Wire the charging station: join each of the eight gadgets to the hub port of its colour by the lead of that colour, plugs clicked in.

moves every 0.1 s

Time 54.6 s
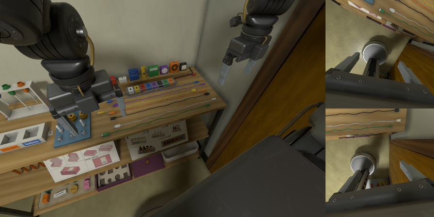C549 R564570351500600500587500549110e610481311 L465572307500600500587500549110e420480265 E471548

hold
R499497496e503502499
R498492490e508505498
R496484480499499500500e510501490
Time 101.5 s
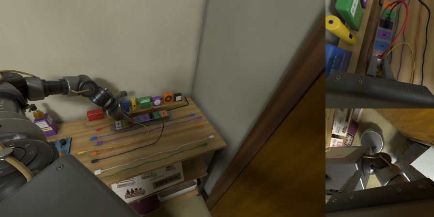C542 R571520211486599495591510460110e586474148 L459643393548586517532500405016e387558339 E534542

L500512500
L499513500
L499515500
L499518500
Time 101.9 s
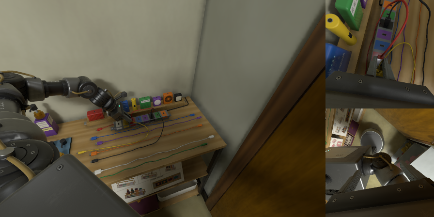C542 R571520211486599495591510460110e586475149 L459644393549585517532501405016e387558340 E534542

L500502502499500501500
L500501501
hold
hold
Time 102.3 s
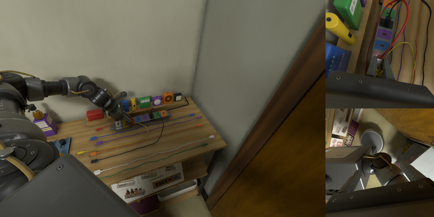C542 R571519211487599494591510460110e586474148 L459644392549586516532500405016e387558338 E534542

hold
hold
L501499500499500501500
L501497500
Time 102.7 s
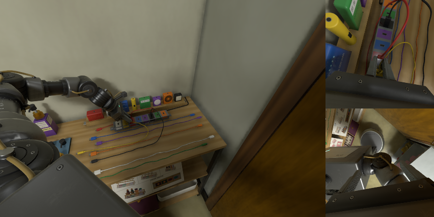C542 R571520211486599494591510460110e586474148 L459644392548586516532500405016e387558339 E534542

hold
L500497500500500500500
hold
hold
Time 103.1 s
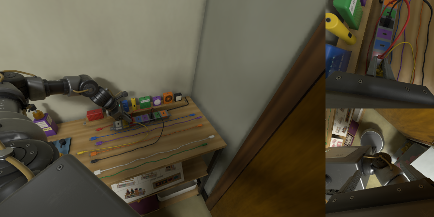C542 R571519211487599494591510460110e586474148 L459644392547587515532500405016e388558339 E534542

L500499499500500500500
hold
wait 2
L500500500
hold
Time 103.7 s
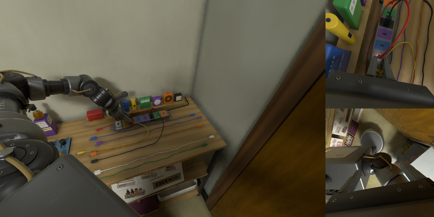C542 R571520211487599494591510460110e586474148 L459644392547587515532500405016e388558339 E534542

hold
hold
L500500500500500500510
L500500500500500500509
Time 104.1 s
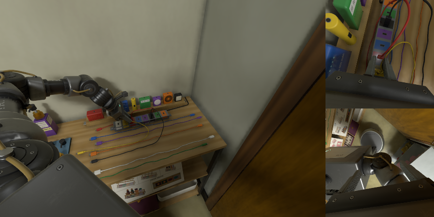C542 R571520211487599494591510460110e586474148 L459644392547587515532500405026e388558339 E534542

hold
L499495499
L497488499501500499500
L494477498
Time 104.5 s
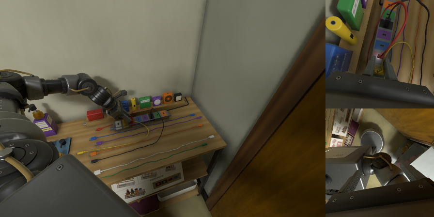C542 R571520211486599494591510460110e586474148 L458641392547587516532500405025e387557338 E534542

L491466497500500500500
L490459496
L490459496
L491463497
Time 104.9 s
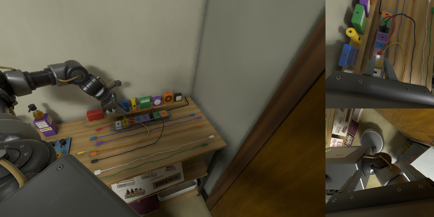C542 R571520211486599494591510460110e586474148 L454625390547587516532500405025e382553334 E534542

L493470498
L495479498
L497486498
L498492499
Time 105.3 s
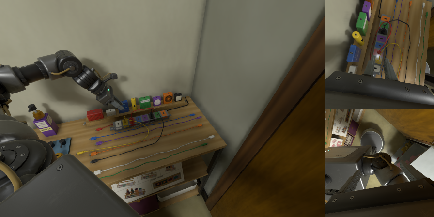C542 R571520211487599494591510460110e586474148 L452617390547587516532500405025e380551332 E534542

hold
hold
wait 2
L500499500
R500497500e499497500 L500496500e500497500
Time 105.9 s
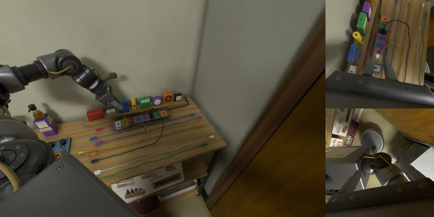C542 R571520211487599494591510460110e586474148 L452617390547587516532500405025e380551331 E534542

R500491500e499491500 L500491500e500491500
R500485499e500485500 L500486500e500485500
R501480499e497479500 L500480500e500480500
R501475499e489473502 L500475500e500478500
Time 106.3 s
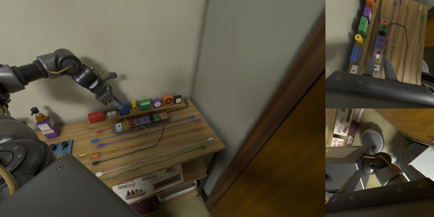C542 R571519211486599494591510460110e585475148 L452616390547587516532500405025e380552331 E534542

R501470500e497466515 L501470500e500476500
R500471500e503468515 L500472499e500475500
R500475501e503474504 L500476500e500476499
R501476500e501476501 L500477500e500476500
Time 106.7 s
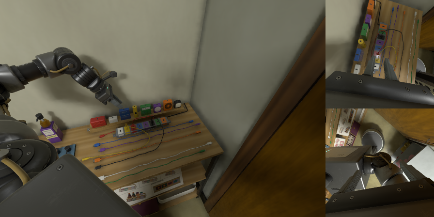C542 R571518211486599494591510460110e584473151 L452616389547587516532500405025e380552331 E534542

R500476498e501476501 L500475499e500476500
R500476498e500476500 L500474500e500476500
R500476500e499477498 L500477500e500476500
R500475501e501476501 L500476500e500476500
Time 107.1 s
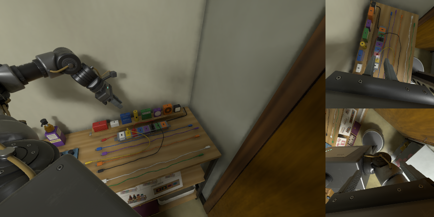C542 R571518211486599494591510460110e584473151 L452615390547587516532500405025e380552331 E534542

R500475500e501476501 L500476500e500476500
R501475500e501475501 L500474500e500475500
R501475499e501476500 L500475500e500476500
R500476499e500476500 L501475500e500476500
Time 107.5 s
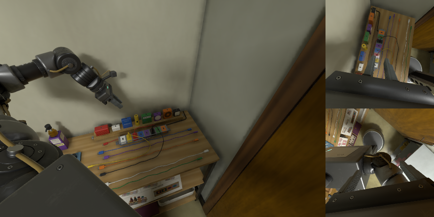C542 R571518211486599495591510460110e584473152 L452615390547587516532500405025e380552331 E534542

R500476500e500477501 L500477500e500476500
R500477500e499478497 L500477500e500476500
R500477500e497479495 L500477500e500476499
R500480499e493483487 L500480499e500477500
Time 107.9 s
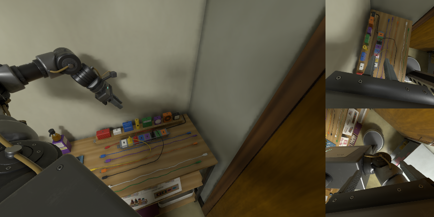C542 R571518211486599494591510460110e584472150 L452616390547587516532500405025e380551331 E534542

R500484499e508489489 L500484500e500479500
R500490499e511493494 L500490500e500485500
L501496500
hold
